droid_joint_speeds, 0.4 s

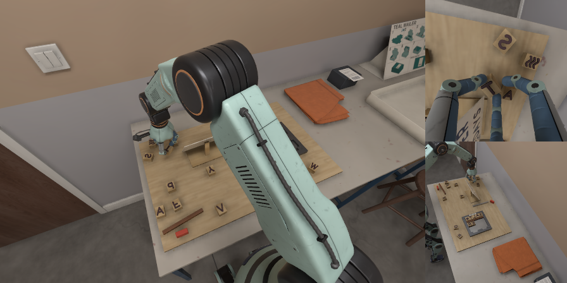R joints -16 42 85 0 41 37, 555 171 70, 7 6 -100, 93 -37 4, 34, tips 0 -27 146, 18 10 144, -22 15 147. Torso joints 287. Base. Camera 40 180 711, 56 -25 -79, -40 -92 0

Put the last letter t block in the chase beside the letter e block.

[0.44, -0.02, -0.13, 0.08, 0.16, -0.16, 0.87, 0.000, 0.000, 0.000, 0.000, 0.000, 0.000, 0.000, 0.000, 0.000, 0.000, 0.000, 0.000, 0.000]
